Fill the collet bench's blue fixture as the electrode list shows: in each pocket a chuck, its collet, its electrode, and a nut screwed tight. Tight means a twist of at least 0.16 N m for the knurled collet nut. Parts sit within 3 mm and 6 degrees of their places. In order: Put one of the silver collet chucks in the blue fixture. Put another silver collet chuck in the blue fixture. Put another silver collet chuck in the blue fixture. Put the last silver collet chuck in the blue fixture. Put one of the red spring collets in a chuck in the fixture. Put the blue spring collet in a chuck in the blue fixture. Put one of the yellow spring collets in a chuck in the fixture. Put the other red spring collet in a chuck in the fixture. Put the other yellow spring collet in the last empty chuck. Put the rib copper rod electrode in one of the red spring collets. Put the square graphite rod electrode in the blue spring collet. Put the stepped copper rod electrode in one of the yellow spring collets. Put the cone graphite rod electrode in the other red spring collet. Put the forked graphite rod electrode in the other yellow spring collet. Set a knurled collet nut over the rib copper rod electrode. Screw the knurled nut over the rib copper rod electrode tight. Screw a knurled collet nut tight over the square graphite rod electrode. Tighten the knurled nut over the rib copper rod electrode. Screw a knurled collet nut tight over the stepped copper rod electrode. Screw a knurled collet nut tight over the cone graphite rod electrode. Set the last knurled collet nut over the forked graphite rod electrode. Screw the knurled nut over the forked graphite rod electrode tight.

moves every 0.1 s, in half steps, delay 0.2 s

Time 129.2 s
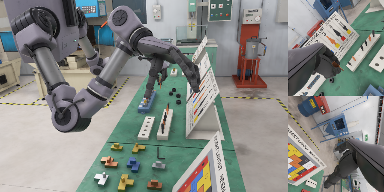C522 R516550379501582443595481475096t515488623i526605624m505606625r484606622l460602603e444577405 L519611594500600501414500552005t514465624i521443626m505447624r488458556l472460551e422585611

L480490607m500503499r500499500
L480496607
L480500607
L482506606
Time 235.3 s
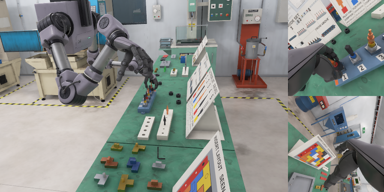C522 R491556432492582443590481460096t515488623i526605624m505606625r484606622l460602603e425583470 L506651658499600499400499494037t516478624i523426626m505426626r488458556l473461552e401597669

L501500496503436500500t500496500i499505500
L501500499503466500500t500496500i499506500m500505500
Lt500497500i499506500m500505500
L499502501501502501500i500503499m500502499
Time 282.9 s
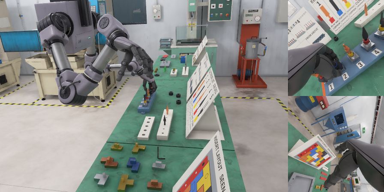C522 R491556432492582443590481460096t515488623i526605624m505606625r484606622l460602603e425583470 L503651643500600501411500546026t516471624i523430625m505430625r489460565l473462558e404597670

L501498501499606501500l500500498
L501498501497602500500r500500497l500500498
L501498499497564500500r500500497l500500498
L501498499499524501500
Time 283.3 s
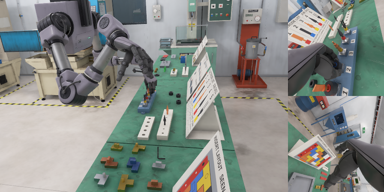C522 R491556432492582443589481460096t515488623i526605624m505606625r484606622l460602603e425583471 L503651643500600501469499595025t516470624i523430625m505430625r489460561l473462556e421593679

Lr500499497l500499498
hold
hold
Lr500499499l500499498
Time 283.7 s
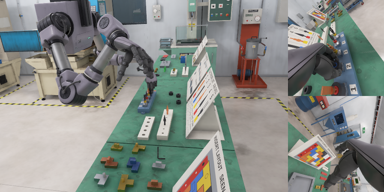C522 R491556432492582443590481460096t515488623i526605624m505606625r484606622l460602603e425583470 L503651643500600500488500599025t515471624i522431625m505430625r488459558l473462553e424593678

L501498499
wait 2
L501498499500498500500t500492498i500504499m500503499
L501498499500490500500t500499500i500500501m500501500
L501498499500454500500t500501500i500499500m500499500
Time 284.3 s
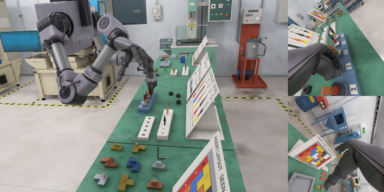C522 R491556432492582443590481460096t515488623i526605624m505606625r484606622l460602603e425583470 L503651643500600500487500599025t515471624i522431625m505430625r488458556l472461551e424593678

L499498499500416500500i500499500
L496500499500398500500t500500499m500499500
L499500499500396497500t500501500i500499500m500498500
L500500497500396497500t500502500i500498500m500498500
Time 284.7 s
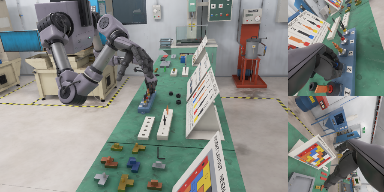C522 R491556432492582443590481460096t515488623i526605624m505606625r484606622l460602603e425583470 L503651643499600500440499580029t515473624i523429625m505429625r488458556l472461551e412593678

L500500497501396499500i500501500m500501500r500502510l501502508
L499500499501412499500i500504500m500504500
L499500499501440499500t500501500
L500502500503488500500t500501500i500504500m500504500
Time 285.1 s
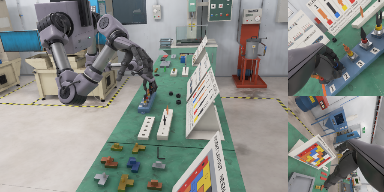C522 R491556432492582443589481460096t515488623i526605624m505606625r484606622l460602603e424583470 L503651643499600499402500520031t515475624i523429625m505429625r489460564l473463557e400601659

L500502503503534500500t500500501i500501500m500500501
L500500503501572499500t501493499i500502499m500502499r500500499
L499500504500596500500t501486497i500505499m500505498r500500497l500500498
L500500503499608501500t501483495i499508498m500507497
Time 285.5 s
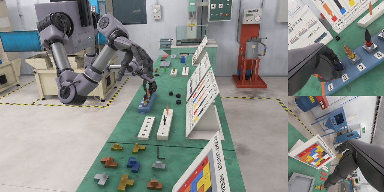C522 R491556432492582443590481460096t515488623i526605624m505606625r484606622l460602603e425583470 L503651643500600501407500536029t515475625i522431625m505431626r489460566l473463559e401599664

L500500503499608501500t501486496i499509498r500500497l500500497
L501498501499608501500t500486496i499510498m500508498r500500497
L501498501499600501500t500489497i499508498m500506498r500500498
L501498501497562500500t500496499i500502499m500502499r500500501l500500501
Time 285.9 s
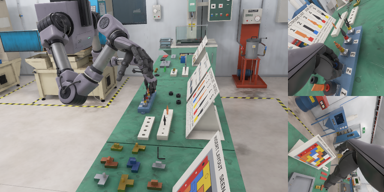C522 R491556432492582443589481460096t515488623i526605624m505606625r484606622l460602603e425583471 L503651643500600501461499592025t516472624i522431625m505432625r489460562l473463556e417593679

L500498500499514501500t500501500i500499500m500499500
L499500501501460501500
L499500499500418500500i500499500m500499500
L496500499500398500500t500501500i500499500m500498500
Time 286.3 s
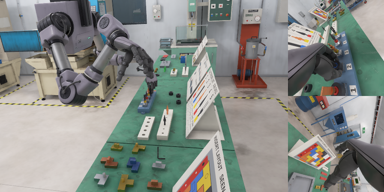C522 R492556432492582443589481460096t515488623i526605624m505606625r484606622l460602603e425583470 L504651643500600501474499597028t515474624i523430625m505431625r489460563l473463557e421593679

L497500497499394499500t500502500i500497500m500497500
L500500497500396497500i500498500
L499500499501398499500t500499500i500502500m500501500r500500503l500500502
L499500499501414499500t500496500i500505500m500504500
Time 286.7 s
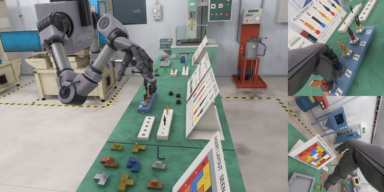C522 R491556432492582443590481460096t515488623i526605624m505606625r484606622l460602603e424583470 L503651643499600500414499551033t515476624i523427625m505429625r489460563l473463557e404597670

L500500497501440499500
L500500500501490499500t500497500i500505500m500504500
L500500503503534500500i500501500m500501500
L499502504501572501500t501490498i500504499m500503499r500500498l500499499
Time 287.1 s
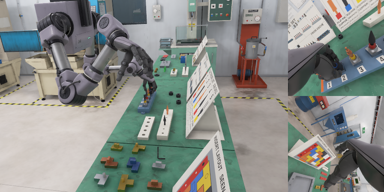C522 R491556432492582443590481460096t515488623i526605624m505606625r484606622l460602603e425583470 L503651642500600500401500513028t515474624i522431625m505431625r489460566l473463559e399602655

L499502501500596500500t501484496i499507498m500506498r500500497l500500497
L500500503500608500500t501484495m500507497
L503500503499608501500t501484495i499509498m500509497r500500497l500500498
L503498503499606501500r500500497l500500498
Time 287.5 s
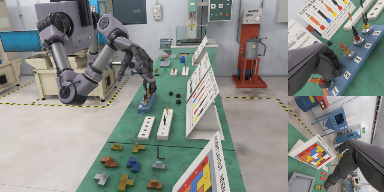C522 R491556432492582443589481460096t515488623i526605624m505606625r484606622l460602603e425583470 L503651643500600501429499570025t516472624i522432625m505431625r489460564l473463557e408595675

L503498503497600500500t500488497i499507498m500507498r500500498
L501498501497562500500t500496499i500502499m500502499r500500501l500501500
L500498500499516501500t500501500i500499500m500499500r500500502l500500501
L500500500500460503500
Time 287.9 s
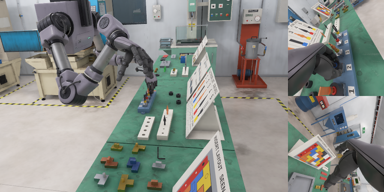C522 R492556432492582443589481460096t515488623i526605624m505606625r484606622l460602603e425583470 L503651643501600500485500599025t516472624i522432625m505432625r489460561l473463555e423593678

L500500500500418500500t500501500i500499500m500499500
L497500500500400500500i500499500m500499500
L497500497500394500500t500502500i500498500m500497500
L500500497500394497500i500498500
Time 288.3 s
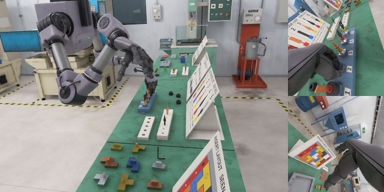C522 R491556432492582443590481460096t515488623i526605624m505606625r484606622l460602603e425583470 L503651643499600501440499580029t516474624i523429625m505429625r489460563l473463556e412593678

L500500497500398497500t499500500i500502500m500502500r500500503l500500503
L497500497501414499500t499497500i500505500m500505500
L500500497501436499500l500500503
L500500500503464500500t499497500m500502500
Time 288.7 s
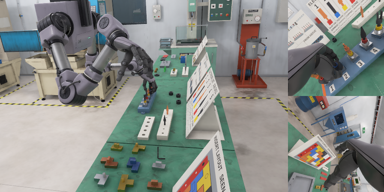C522 R491556432492582443590481460096t515488623i526605624m505606625r484606622l460602603e425583470 L503651643499600499402500522029t516474624i523430626m505430625r489460565l473463558e400601659

L499500501503486500500t500498499m500502499
Lt501491498i500505499m500505498r500500498l500500498
Lt502485496i499508498m500508497r500500497
L500500500500504500500t502484496i499509498m500509497l500500497
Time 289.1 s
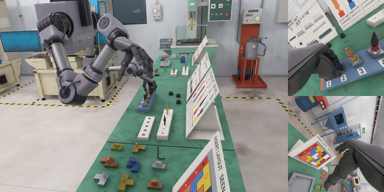C522 R491556432492582443589481460096t515488623i526605624m505606625r484606622l460602603e425583470 L503651642500600500400500505027t515473624i522432626m505431625r489460566l473463559e398602652

L501500501500524500500m500509497r500500497l500500497
L500500503500548500500t502484496r500500497
L500500503500574500500l500500498
L500500503500596500500t500484496r500500497l500500498
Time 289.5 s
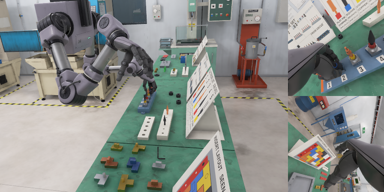C522 R491556432492582443590481460096t515488623i526605624m505606625r484606622l460602603e425583470 L503651642500600500403500523025t516472624i522433626m505432625r489460562l473463555e399601658

L500500503500606500500
L500500503499608501500t500484495r500499497l500499498
L500500503499606501500
L503500503499598501500
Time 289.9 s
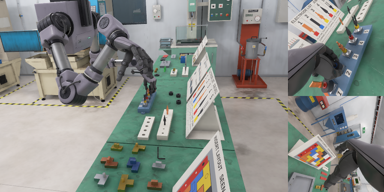C522 R491556432492582443589481460096t515488623i526605624m505606625r484606622l460602603e425583470 L503651643500600501444499583025t516472624i522432626m505432625r489460558l473462553e412594678

L501500501499564501500r500499499l500499499
L501500501499526501500
L500500500
Lt499485496r500499499l500499499
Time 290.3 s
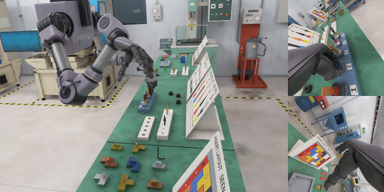C522 R491556432492582443590481460096t515488623i526605624m505606625r484606622l460602603e425583470 L503651643500600500488500599025t516472624i522432626m505432625r488458557l473461552e424593678

hold
Lt500492498i500505499m500504499
L501500501500498500500t501500500i500499500m500501500r500501501l500501501
L501500501500474500500t501500500m500499500
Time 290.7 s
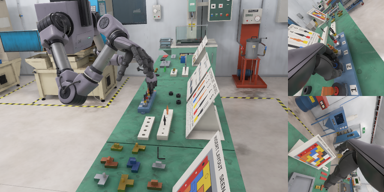C522 R491556432492582443590481460096t515488623i526605624m505606625r484606622l460602603e425583470 L503651643500600500488500599025t515472624i522432626m505432625r488457556l472460551e424593678

L500502500500434500500t500501500i500499500
L497502500500406500500i500499500m500499500
L497500497500396500500t500501500m500499500
L499500496500394497500t500505500i500496500m500495500
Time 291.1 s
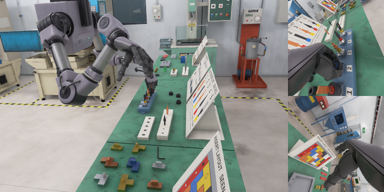C522 R491556432492582443590481460096t515488623i526605624m505606625r484606622l460602603e425583470 L503651643499600501449499586029t516474624i523430626m505430625r488458557l473461552e415593679

L500500497500394497500m500494500r500501504l500501503
L499500499501404499500t499497500i499506499m500504500r500502509l500501507
L500500497501426499500t499495500i499507499m500505500
L500500497501452499500
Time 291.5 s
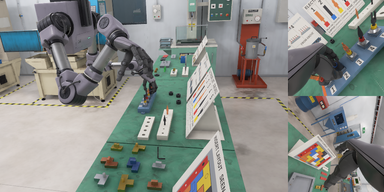C522 R491556432492582443590481460096t515488623i526605624m505606625r484606622l460602603e425583470 L503651643499600499404499527036t516477624i523427626m505426625r489460561l473462555e400600661

Lt500499500i500500499m500505500
Lt501496499i500503499m500503499
L500502503503502500500t502486496i499508498m500508497r500499498l500500498
Lt502478493i499512498m500510496r500500497
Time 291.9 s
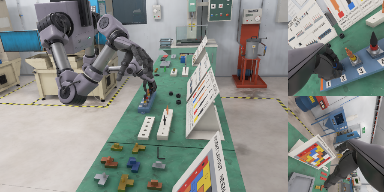C522 R491556432492582443589481460096t515488623i526605624m505606625r484606622l460602603e425583470 L503651642500600500400500507028t515474624i522432625m505431626r489460566l473462559e398602653

L499500501500502500500t501483495i499509498m500508497l500500497
Lt501481495i499510498m500509497r500500497
Lt501480494m500510496r500500497l500500498
Lt501479493i499511497l500500498
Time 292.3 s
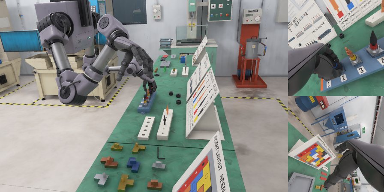C522 R491556432492582443589481460096t515488623i526605624m505606625r484606622l460602603e425583470 L503651642500600500400500508025t515472624i522433625m505432625r489460563l473462556e398602653

L501500501501512501500t502477492i499512497m500512496r500500497l500500498
L500502503501532501500t501484495i499509497m500508497l500499498
L500502503500544500500t501483495r500499497l500499498
L500500503500550500500t501480494i499510497m500509497l500499498
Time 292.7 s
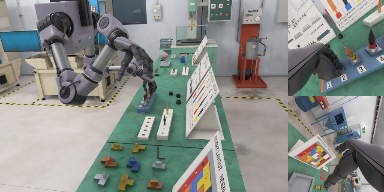C522 R491556432492582443590481460096t515488623i526605624m505606625r484606622l460602603e425583470 L503651642500600500402500518024t515472624i522433625m505432625r489460559l473462554e399601657

L500500503500550500500t501477492i499511497m500511496r500499498l500499498
L500500503499550501500t501476492i499512497r500499499
L501500501499540501500r500499499l500499499
L501500501r500499499
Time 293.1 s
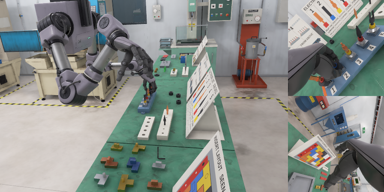C522 R491556432492582443590481460096t515488623i526605624m505606625r484606622l460602603e425583470 L503651643500600501415500552024t515472624i522433625m505432625r488459557l472461551e404597669

hold
hold
hold
L501500501500522500500
L501500501500542500500
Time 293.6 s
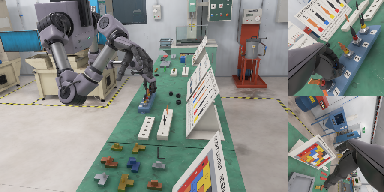C522 R491556432492582443590481460096t515488623i526605624m505606625r484606622l460602603e425583470 L503651643500600500419499559024t515472624i522433625m505432625r488458556l472460551e405596672

L501500504500550500500
L501500501500552500500
L501500501500550500500
L501500501500546500500
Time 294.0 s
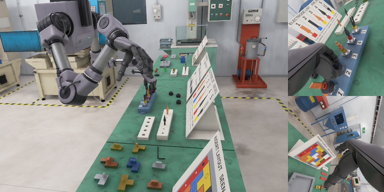C522 R491556432492582443589481460096t515488623i526605624m505606625r484606622l460602603e425583470 L503651643500600500440500580024t515472624i522433625m505432625r488458556l472460551e413593678

L501500501500530500500
hold
hold
L501500501500514500500
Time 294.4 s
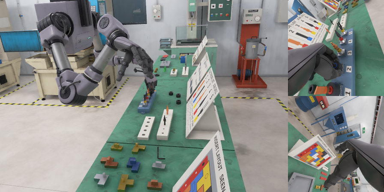C522 R491556432492582443589481460096t515488623i526605624m505606625r484606622l460602603e425583470 L503651643500600501463500593024t515472624i522433625m505432625r488458556l472460551e418593679

L501500501500528500500
L501500501500534500500
L503500500500532500500
L503500500500520500500
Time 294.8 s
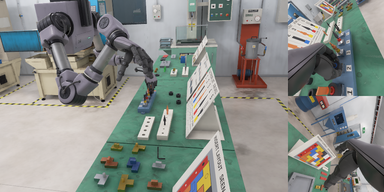C522 R491556432492582443589481460096t515488623i526605624m505606625r484606622l460602603e425583470 L503651643500600500476500597024t515472624i522433625m505432625r488458556l472460551e422593679

hold
hold
Lt501482495i499509498m500509497r500499500
L501498501500498500500t500494498i500503499m500503499r500499500
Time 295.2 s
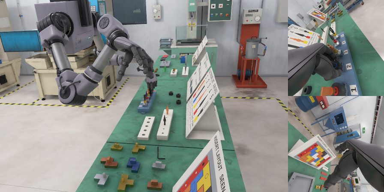C522 R491556432492582443590481460096t515488623i526605624m505606625r484606622l460602603e425583470 L503651643500600500488500599024t515472624i522433625m505432625r488458556l472460551e424593678

L501498501500496500500t500501500i500499500m500499500r500501500
L501500501500488500500r500501500
L500500500500454500500t500501500i500499500
L499500499501418501500m500499500
L499500499500400500500t500502500i500498500m500497500
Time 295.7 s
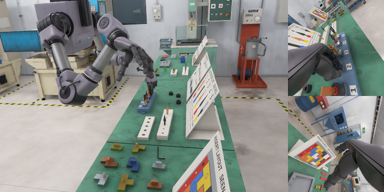C522 R491556432492582443589481460096t515488623i526605624m505606625r484606622l460602603e425583470 L503651643500600500479500598028t515474624i522431625m505430625r488458556l472460551e420593679

L500500497499396499500t500506500i500496500m500495500r500501503l500501502
L500500497500394497500t500506500i500495500r500501505l500502505
L497500497501398499500t500499500i500502500m500502500r500502510l501502508
L497500497501416499500t500495500i500505500m500505500
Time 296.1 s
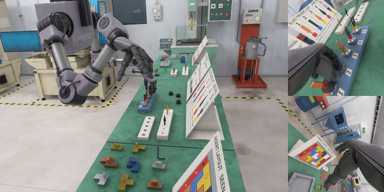C522 R491556432492582443590481460096t515488623i526605624m505606625r484606622l460602603e425583470 L503651643499600500420499559035t515477624i523428625m505427625r488459557l472461552e404597670

L500500497501436499500
L500500500503466500500t500496500i500505500m500505500
L500502500t500497500i500501500m500505500
L499502501501502499500t500499500m500501500
